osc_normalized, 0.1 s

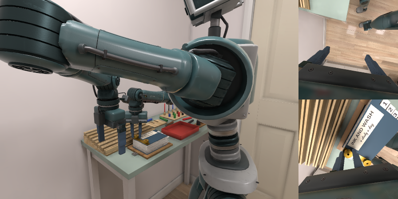R 358 -148 77, 0 -1 -100, -97 -23 0, 25. L 334 150 181, 0 0 -100, -87 49 0, 110. Base. Camera 62 627 452, 27 -93 -23, -96 -28 -1

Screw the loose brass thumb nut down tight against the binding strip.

[0.000, 0.000, 0.000, 0.004, 0.000, 0.348, 0.34, 0.000, 0.000, 0.000, 0.000, 0.000, 0.000, -1.00, 0.000, 0.000, 0.000]
